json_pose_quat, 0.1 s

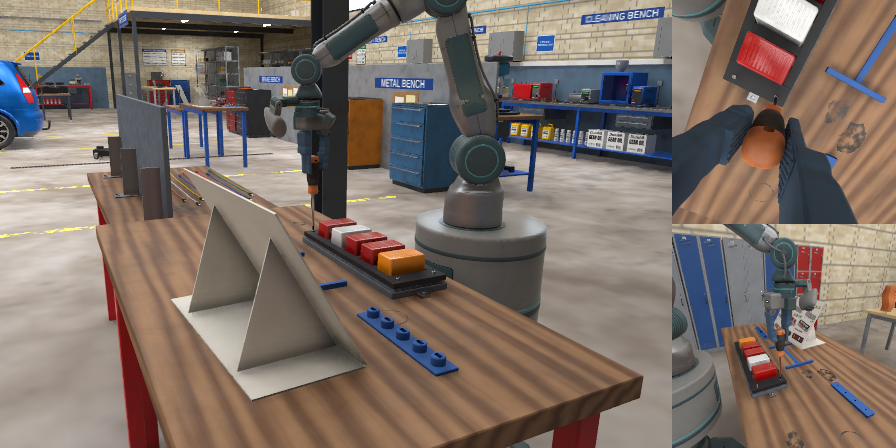R 399 -231 1065, -1 1 -100, 99 10 -1, 31. Base. Camera 1087 1058 1301, -50 -83 -25, -86 51 1
{"arm": {"position": [0.399, -0.231, 1.065], "rotation": [0.008, -0.670, -0.743, 0.000], "gripper": 0.031}, "base": [0.000, 0.000, 0.000]}

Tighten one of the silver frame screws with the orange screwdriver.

{"arm": {"position": [0.398, -0.233, 1.062], "rotation": [0.008, -0.707, -0.707, 0.004], "gripper": 0.021}}
